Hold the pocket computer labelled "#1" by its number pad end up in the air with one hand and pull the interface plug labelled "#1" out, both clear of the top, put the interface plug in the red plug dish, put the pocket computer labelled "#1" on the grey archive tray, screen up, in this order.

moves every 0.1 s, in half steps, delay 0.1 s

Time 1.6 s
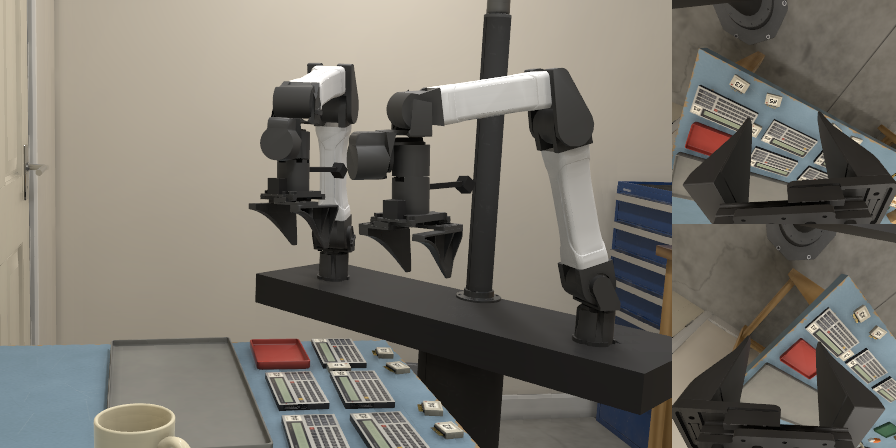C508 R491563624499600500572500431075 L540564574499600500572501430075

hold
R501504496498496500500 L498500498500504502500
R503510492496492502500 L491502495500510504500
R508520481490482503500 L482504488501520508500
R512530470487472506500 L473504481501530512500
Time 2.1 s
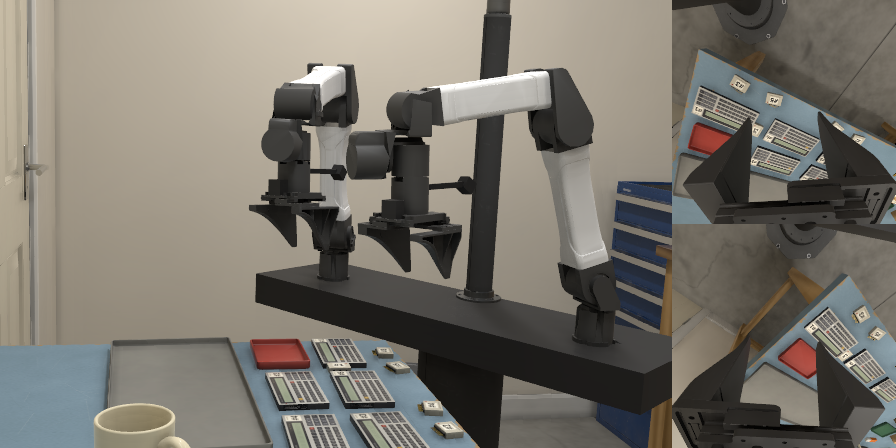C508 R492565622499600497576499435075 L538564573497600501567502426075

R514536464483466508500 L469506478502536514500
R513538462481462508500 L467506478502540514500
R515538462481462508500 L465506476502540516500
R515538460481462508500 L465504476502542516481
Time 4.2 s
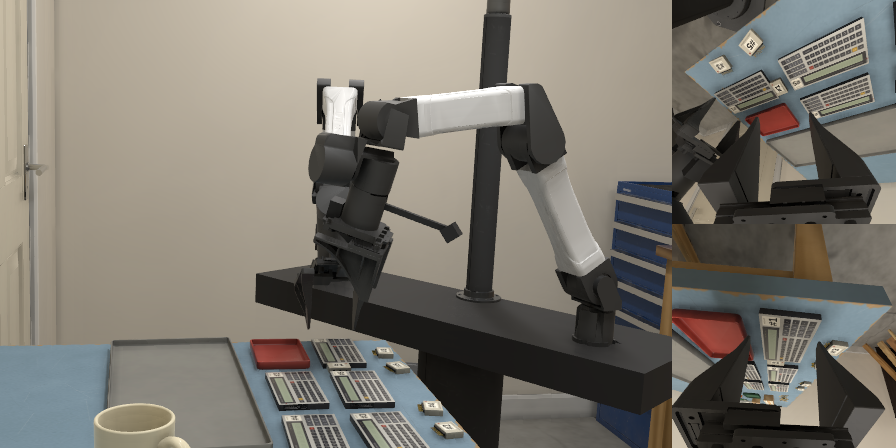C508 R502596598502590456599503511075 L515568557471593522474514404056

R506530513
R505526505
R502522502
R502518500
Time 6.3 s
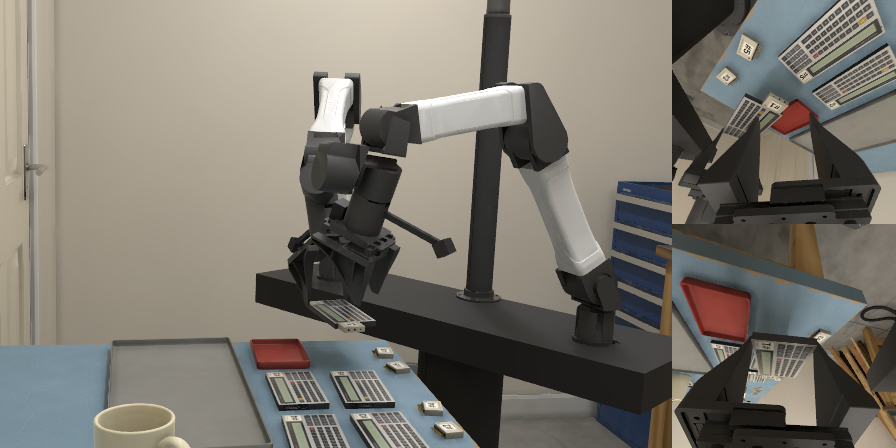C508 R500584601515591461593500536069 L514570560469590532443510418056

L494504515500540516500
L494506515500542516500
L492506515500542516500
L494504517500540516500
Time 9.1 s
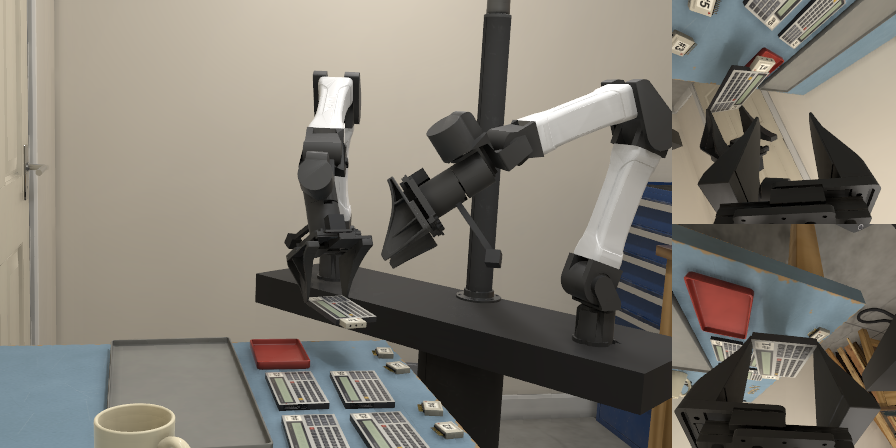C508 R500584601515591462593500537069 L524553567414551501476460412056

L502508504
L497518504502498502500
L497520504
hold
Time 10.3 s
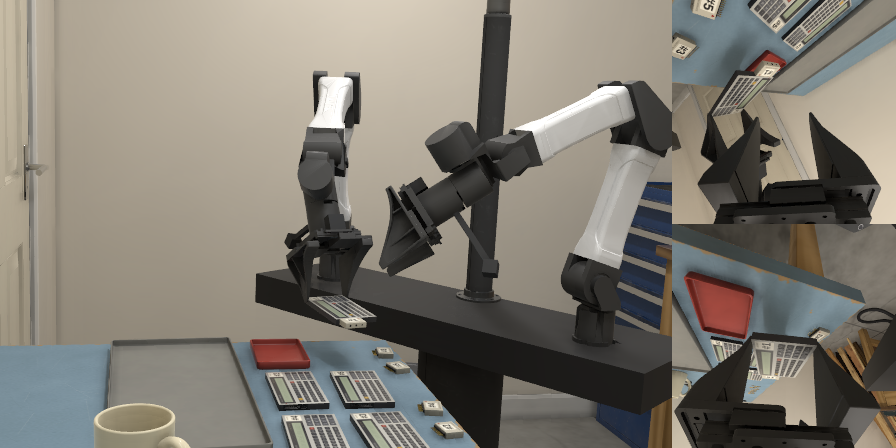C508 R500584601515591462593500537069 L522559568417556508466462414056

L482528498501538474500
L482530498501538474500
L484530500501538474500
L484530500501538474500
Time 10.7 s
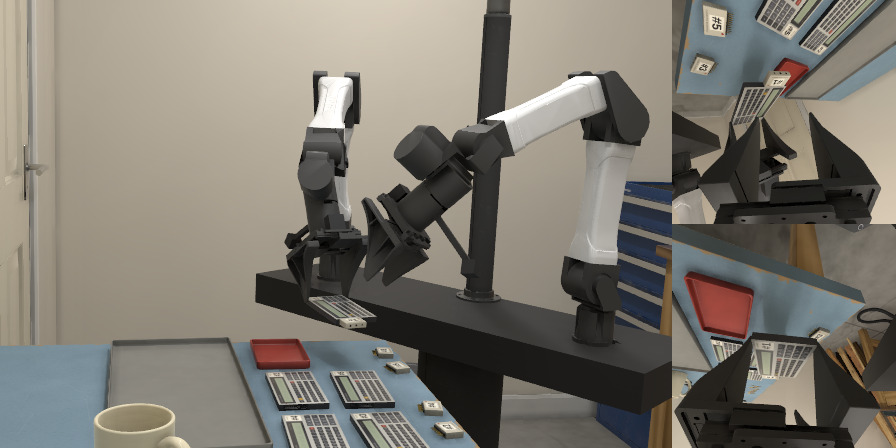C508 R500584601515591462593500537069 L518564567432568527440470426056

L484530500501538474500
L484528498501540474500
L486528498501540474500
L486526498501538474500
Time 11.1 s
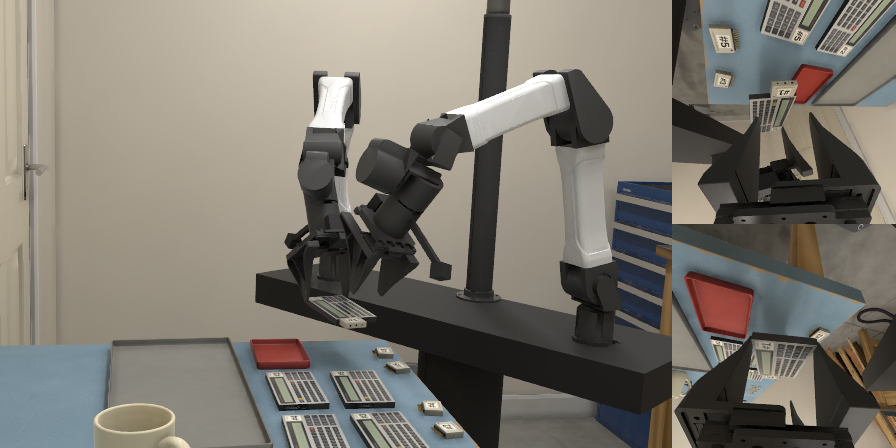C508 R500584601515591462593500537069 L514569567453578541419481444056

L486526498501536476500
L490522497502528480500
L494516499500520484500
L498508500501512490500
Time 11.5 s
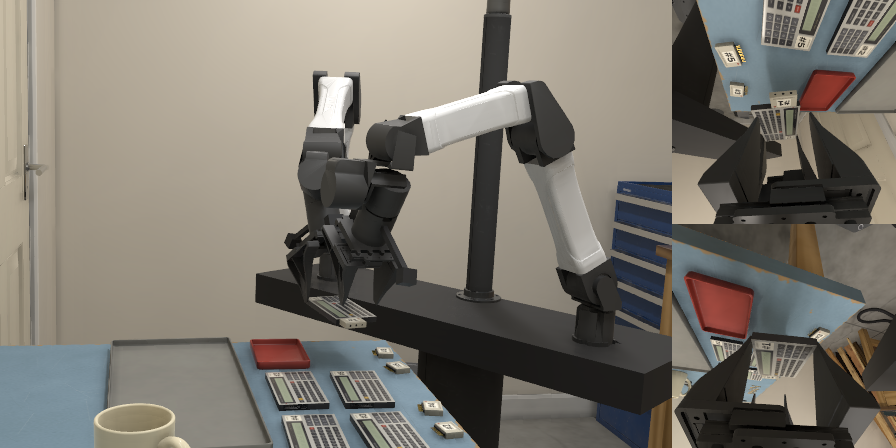C508 R500584601515591462593500537069 L512573566472583549409493460056

hold
hold
L497522504498502502500
L493538509
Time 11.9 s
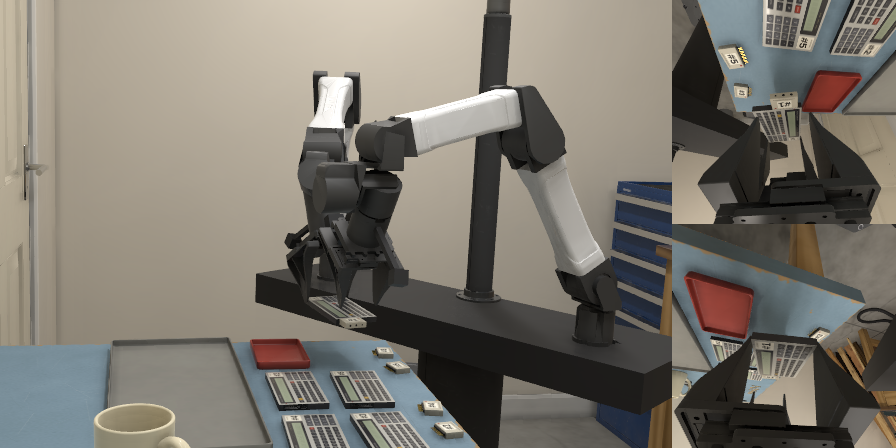C508 R500584601515591462593500537069 L512575567475583550408494462056

L493540509
L495530505
L498524502
L498520502500498498500
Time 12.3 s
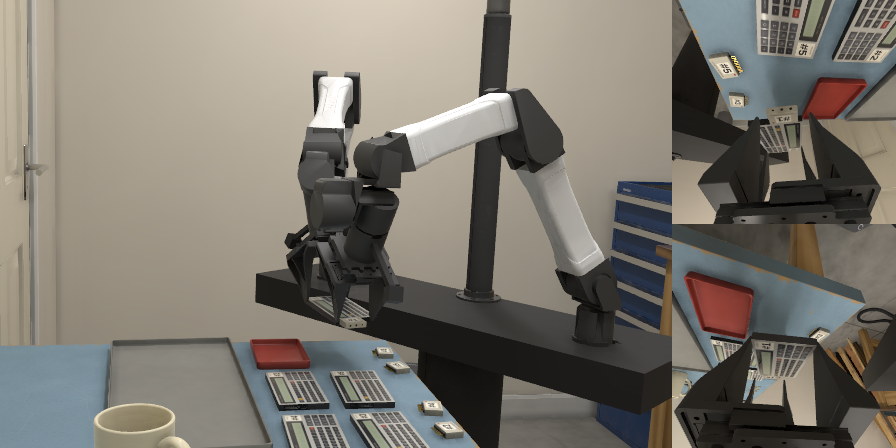C508 R500584601515591462593500537069 L511581568474583550407493463056

L500514502
hold
hold
L500502498500500500500
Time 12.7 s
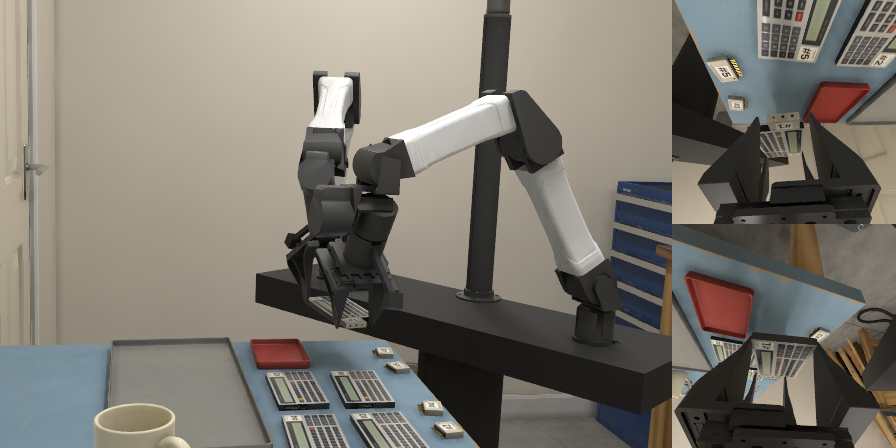C508 R500584601515591462593500537069 L511582568474583550408494462056

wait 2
L498502500500500500460
L498502500500500500460
L500502500500500500460
L500500500500500500490
R502496498 L500502498498500500490
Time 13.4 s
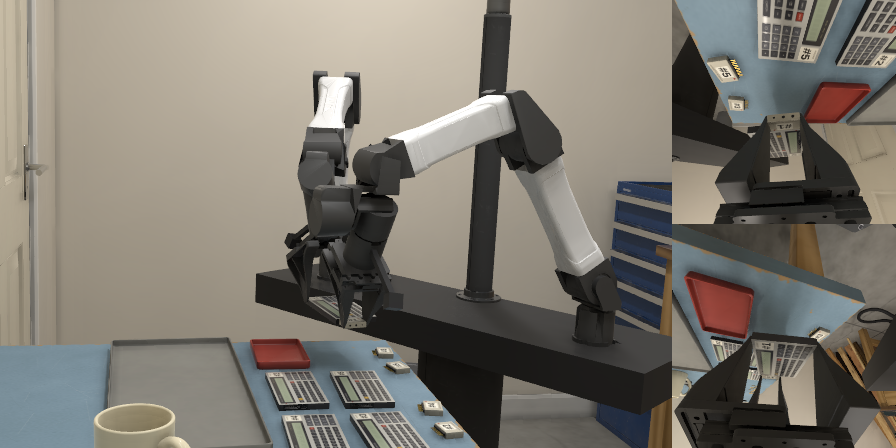C508 R500584601515591462593500537069 L511582568474583550408494462034

R498500514506500499500 L504504485494498497490
R496504535514502502500 L509506473487498496500
R494504551523502503500 L514504466483498492500
R490504568529504505500 L517504456477496491500
R490504580535504506500 L520504447472494489500
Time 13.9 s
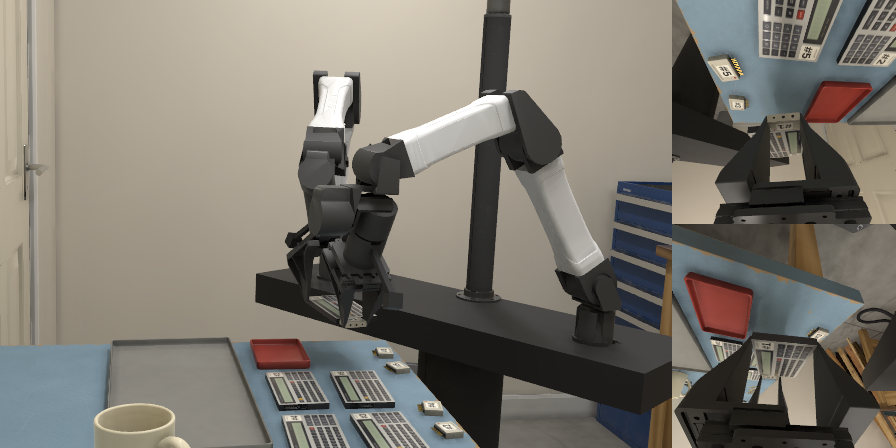C508 R499583602514592463593500536069 L511582568475584549408494462034

R487504592539504507500 L523504441470494488500
R484502603543506507500 L526504432466494486500
R486500596541506507500 L521498441470496488500
R492496553523502503500
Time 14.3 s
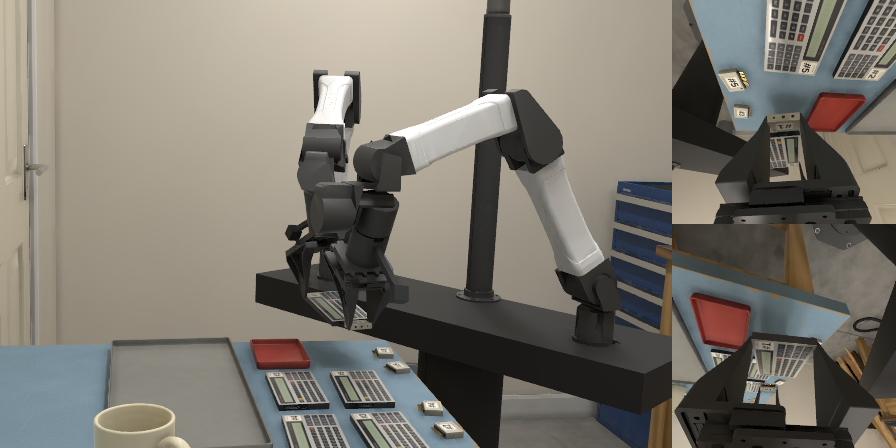C508 R497583612511597477594497534069 L514582561478590538408495460034

hold
L503500494
hold
L500500498
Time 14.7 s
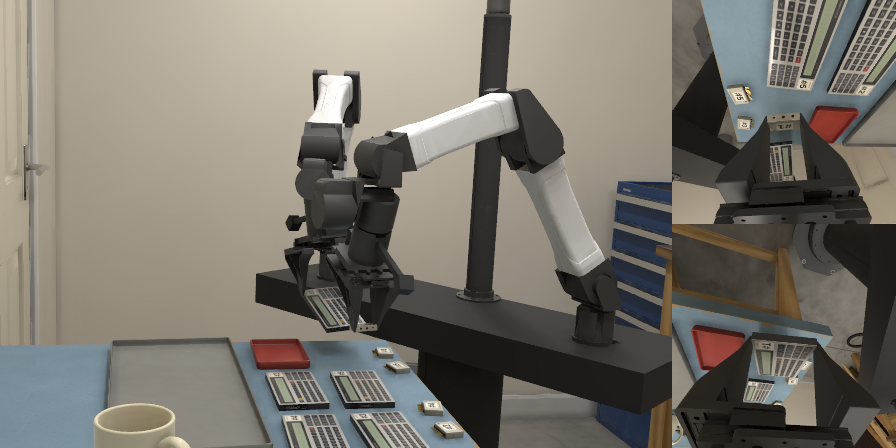C508 R497583617511598484594495533069 L515582558480592534408495460034

L485506508500502500500
L464514519504502501500
L436524534508504503500
L411532549513506504500
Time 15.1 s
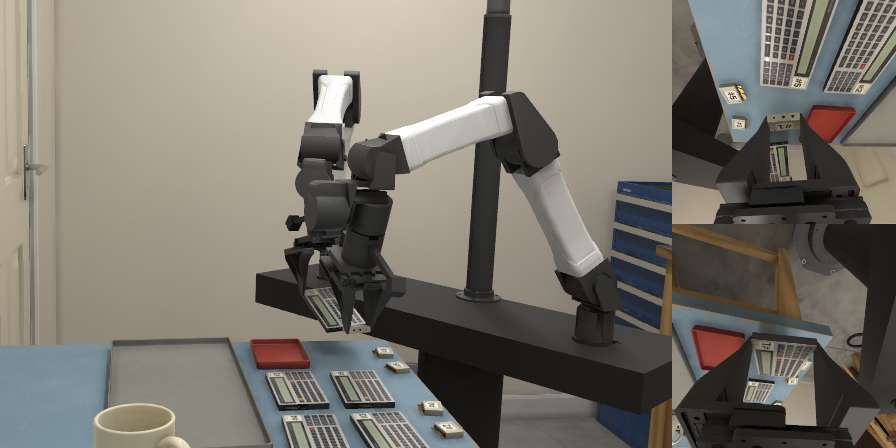C508 R497583617511598484594495533069 L508584562479591537408494462034

L398536557515508506500
L399536561517508506500
L408536558517508504500
L422536550514506502500
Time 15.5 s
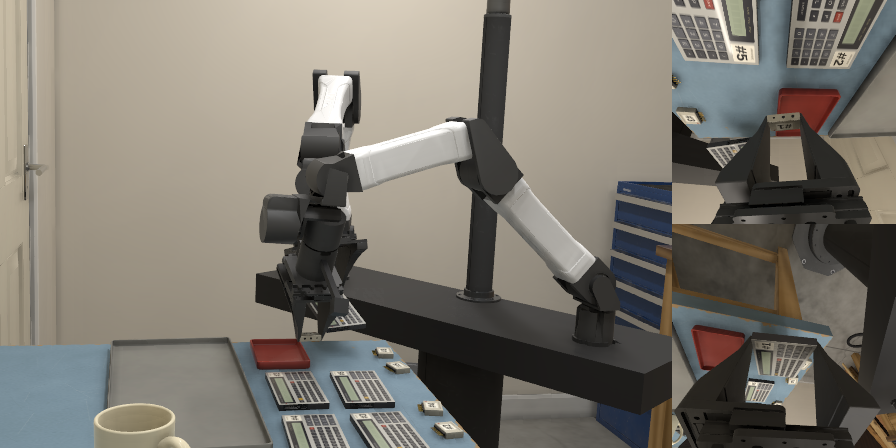C508 R497583617511598484594495533069 L489590572477586546406493466034

L450540534510504501500
L478540521
L495534511
L497524504
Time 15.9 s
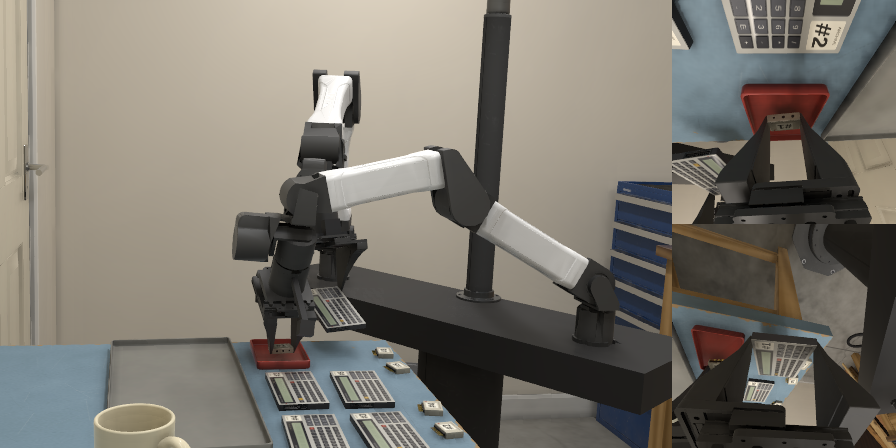C508 R497583617511598484594495533069 L483596576477584549406493468034

L500516502
hold
hold
hold
L500504502502500500514
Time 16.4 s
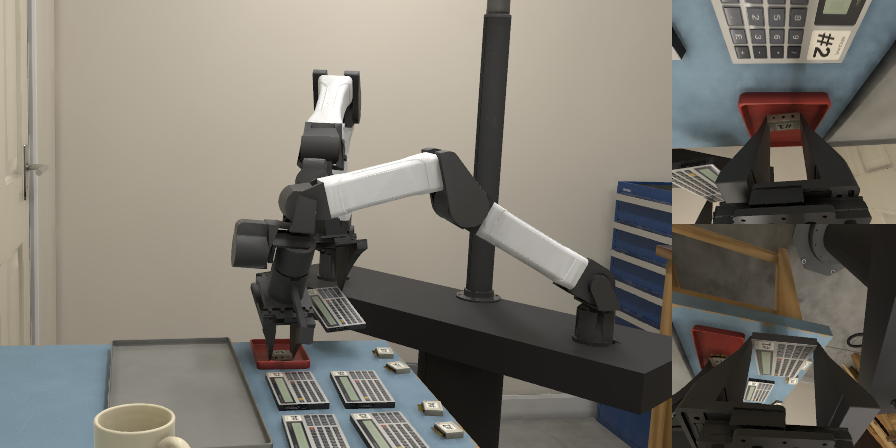C508 R497583617511598484594495533069 L482598576477584549406494468034

hold
hold
hold
L500496502
L500486502
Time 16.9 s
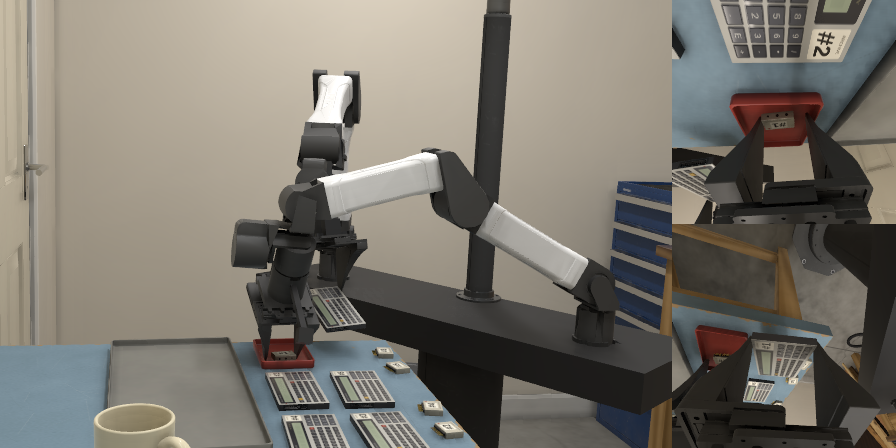C508 R497583617511598484594495533069 L482598576477584550406493468048

L504466500
L516444496
L533426492
L551416486
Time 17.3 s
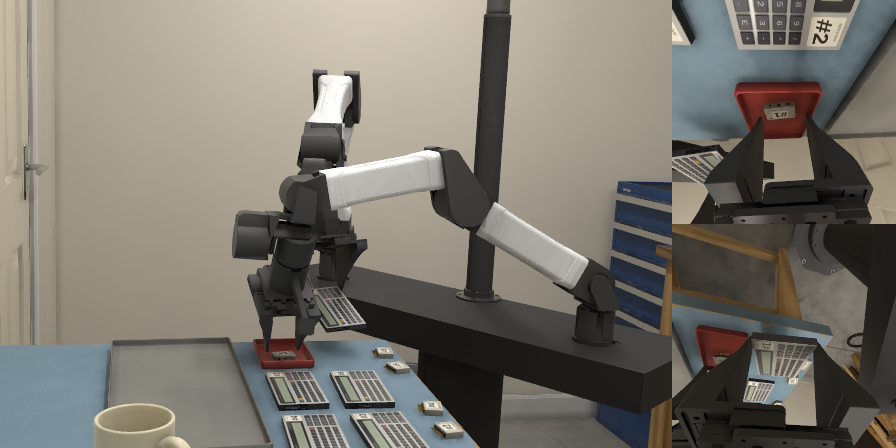C508 R497583617511598484594495533069 L483593576478584550406494468048

L555426485
L547444488
L530466494
hold
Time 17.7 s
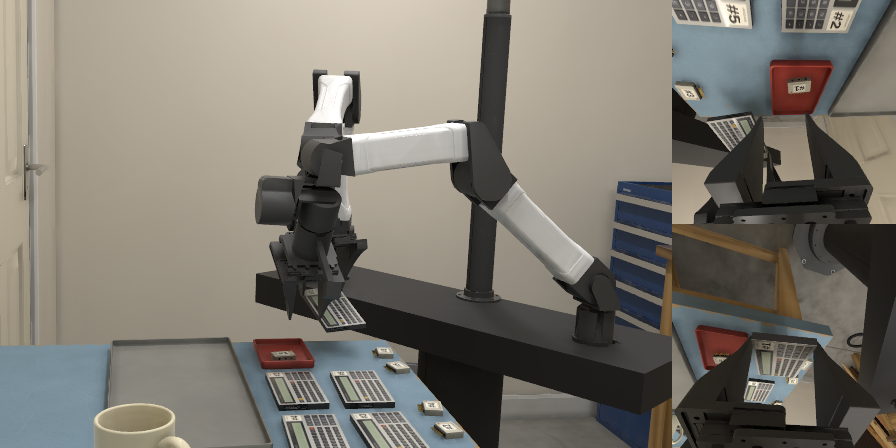C508 R497583617511598484594495533069 L493579573478584550406494468048

L506492501
L502496502
hold
R491498493498502502500
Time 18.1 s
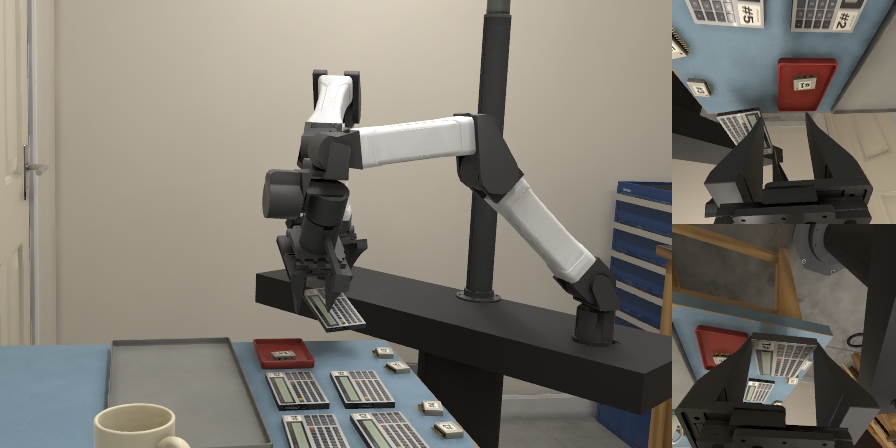C508 R497583617511598484594495533069 L495578573478584550406494467048

R475500481496502500500
R453506463492504499500
R427510445488506498500
R407514431484506498500
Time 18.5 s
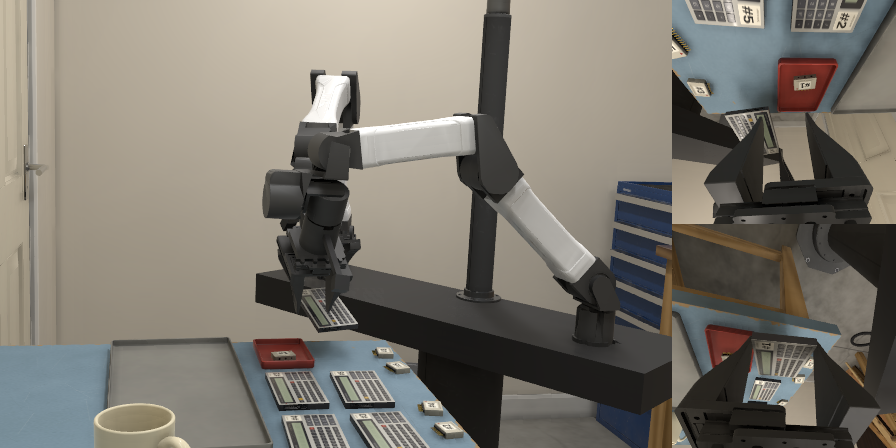C508 R491584613510598482595496531069 L495578573478584550406494467048

R398516424482506498500
R396516422481508496500
R393516420479508497500
R395518420479506497500
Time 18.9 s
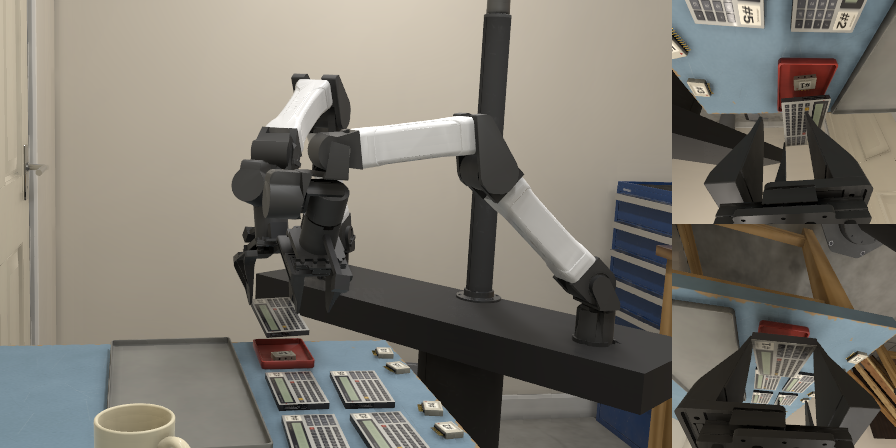C508 R472587600510595472597497526069 L495578573478584550406494467048

R393518420479506497500
R404524427482506498500
R422530437484506498500
R446536454
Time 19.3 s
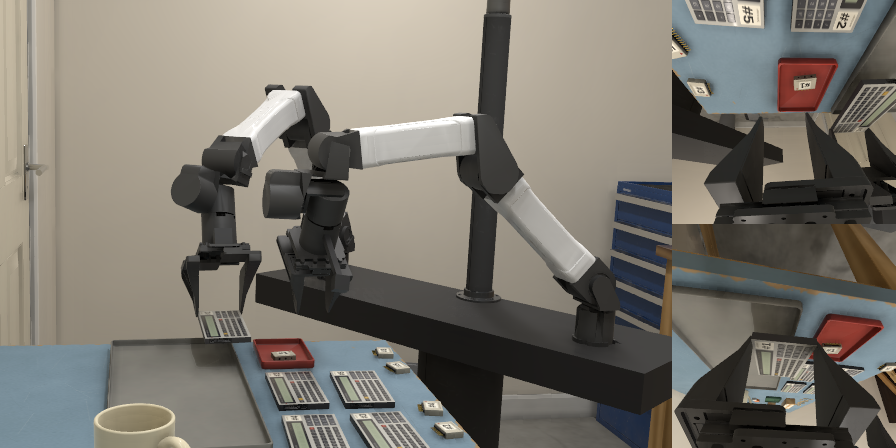C508 R454591588510592462598498521069 L495578573478584550406494467048

R471534473492500499500
R488524485
hold
R501504490
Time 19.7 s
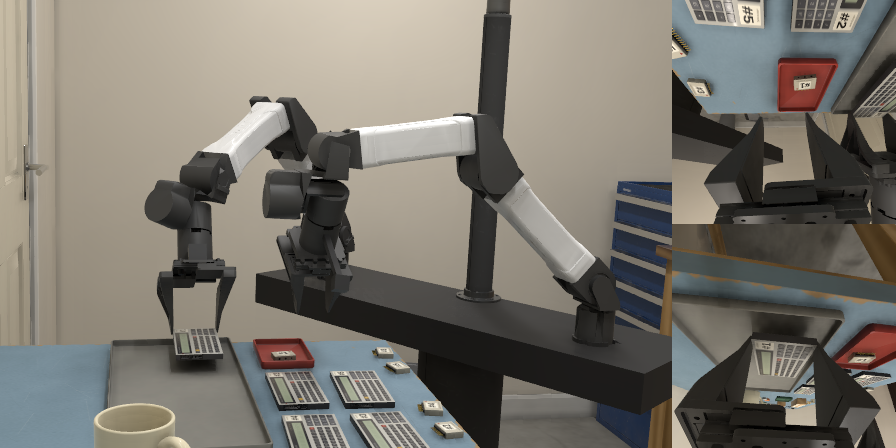C508 R448597584510591460598498520069 L495578573478584550406494467048

hold
hold
R501510492
R501522494
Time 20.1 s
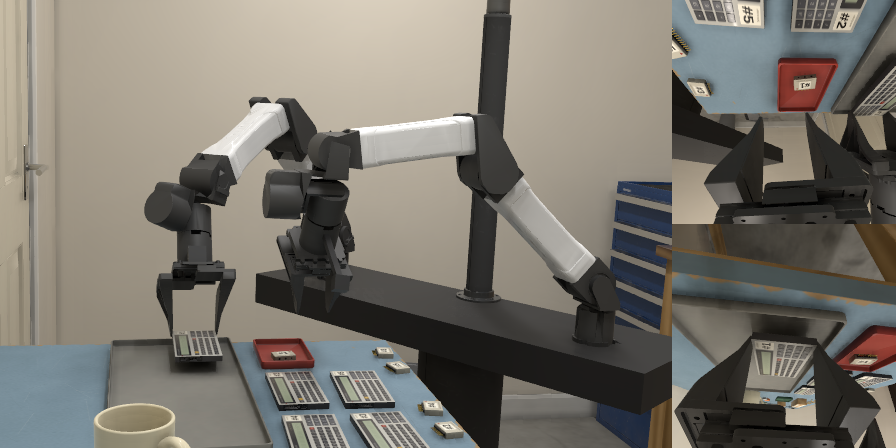C508 R448598584510591459598498520069 L495578573478584550406494467048

R501526494496496499500
R501526494
R501516492
R501508492
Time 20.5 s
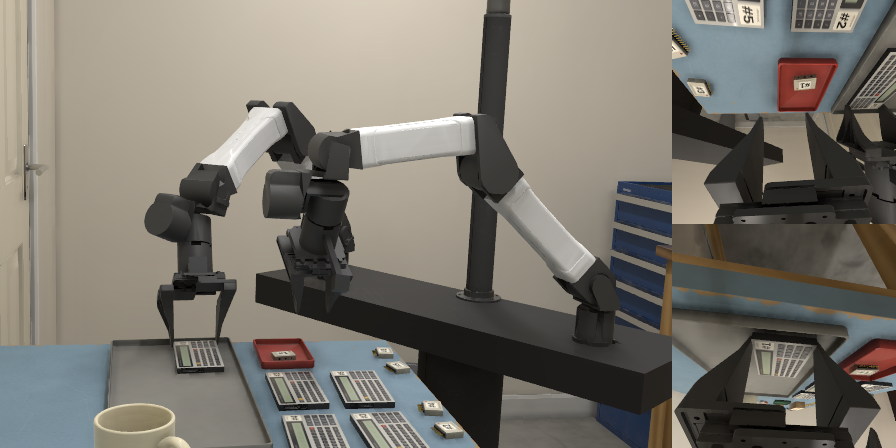C508 R448602584511591459598498521069 L495578573478584550406494467048

hold
R501504496
R501504496496498499510
hold
R501504496498498500500
hold
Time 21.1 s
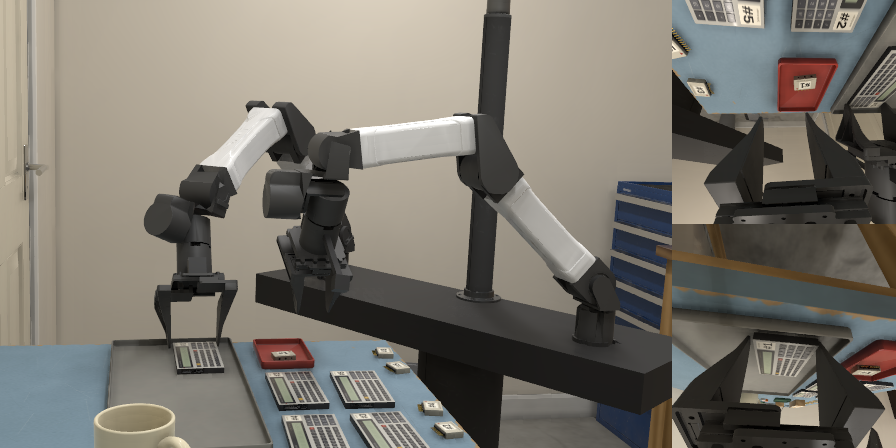C508 R449602583511590458598498521075 L495578573478584550406494467048

R500502498
R500492498
R502480500
R505458511
R511436525
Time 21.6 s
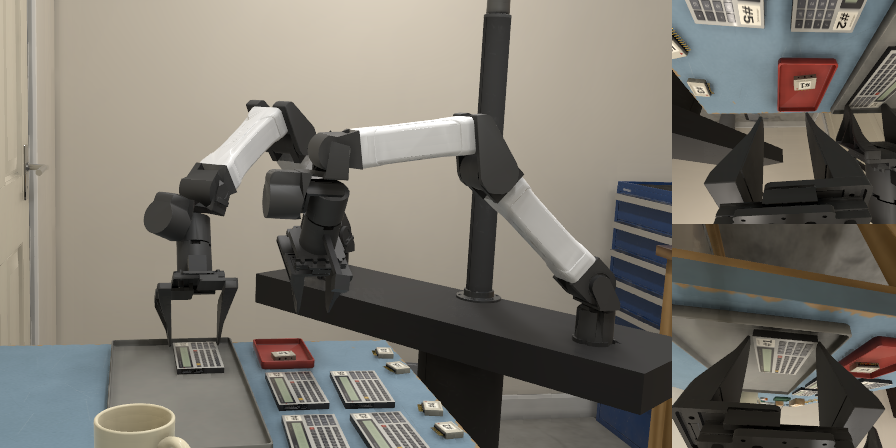C508 R449599584511590458598498521075 L495578573478584550406494467048

R523422541
R531420557
R529432555
R521450542
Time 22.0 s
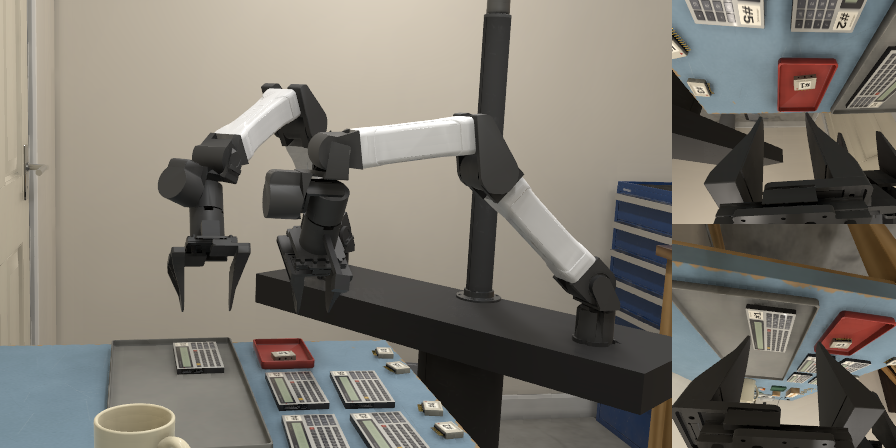C508 R454584592511590457598498521075 L495578573478584550406494467048

R511474527
hold
hold
hold
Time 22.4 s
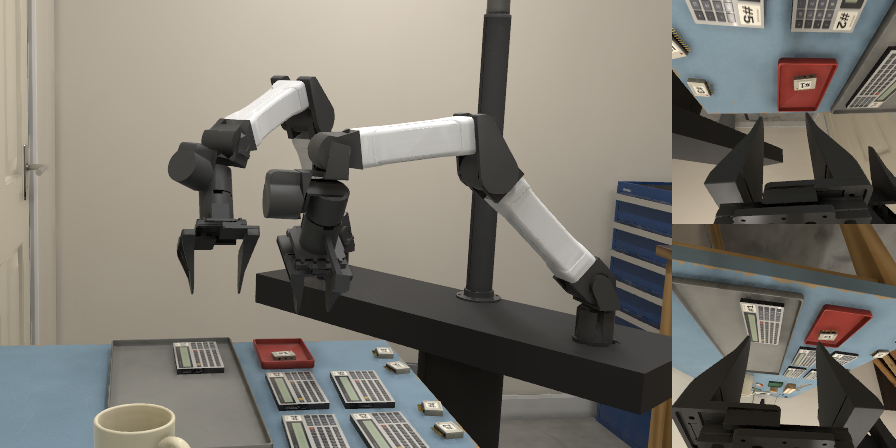C508 R455581595511590457598498521075 L495578573478584550406494467048

hold
hold
hold
hold
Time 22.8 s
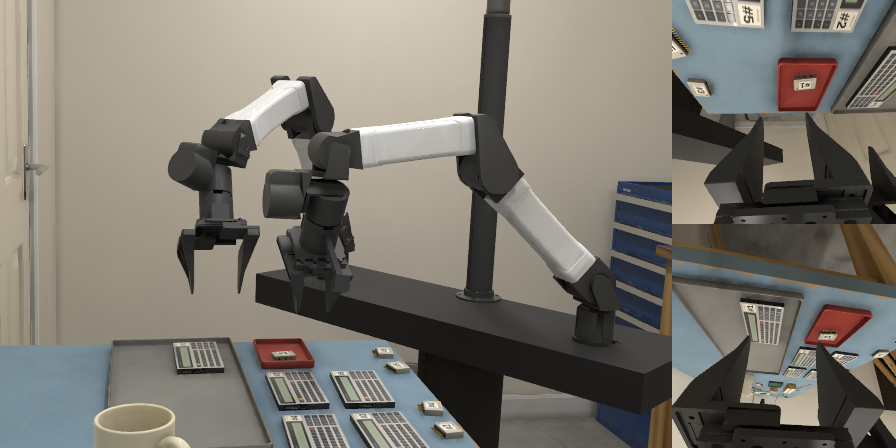C508 R455581595511590457598498521075 L495578573478584550406494467048

hold
hold
